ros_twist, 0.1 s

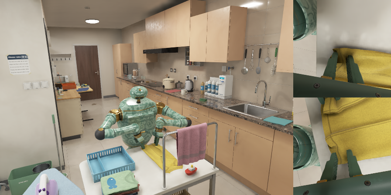R 351 -66 19, -1 34 -94, 100 2 -1, 21. L 349 64 18, 0 -25 -97, 100 2 0, 21. Base. Camera 1767 -659 824, -89 40 -22, 42 91 -3

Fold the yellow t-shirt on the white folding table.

right_twist: {linear: {x: 0.014, y: 0.000, z: -0.001}, angular: {x: 0.01, y: 0.02, z: 0.00}}
right_gripper: {position: 0.016}
left_twist: {linear: {x: 0.014, y: 0.000, z: -0.001}, angular: {x: 0.03, y: 0.00, z: -0.01}}
left_gripper: {position: 0.017}
cmd_vel: {linear: {x: 0.000, y: 0.000}, angular: {z: 0.00}}
